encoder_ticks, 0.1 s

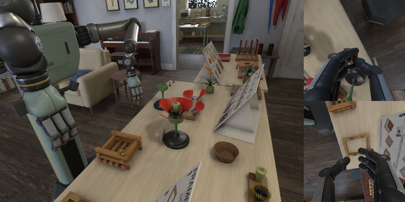R joints 138 48 -134 97 -81 28 136, 526 -371 321, 0 0 -100, 99 -12 0, 20, tips 0 -20 145, 23 18 147, 0 18 146, -23 18 147. L joints 100 60 -117 134 -63 -16 123, 407 231 108, 16 -12 -98, -79 57 -20, 0, tips 0 1 142, 23 1 144, 0 -7 147, -23 1 144. Torso joints 744. Base. Camera 919 -588 607, -39 79 -48, 91 41 -7
3614,2597,521,3155,1126,2371,3596,20,0,-20,145,23,18,147,0,18,146,-23,18,147,3184,2729,717,3567,1328,1868,3450,0,0,1,142,23,1,144,0,-7,147,-23,1,144,744,0,0,2048

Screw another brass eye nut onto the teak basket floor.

3615,2597,521,3155,1126,2372,3595,20,0,-19,145,23,18,147,0,18,146,-23,18,146,3181,2599,763,3566,1299,1882,3590,0,0,-7,138,23,2,143,0,2,144,-23,2,144,744,0,0,2048
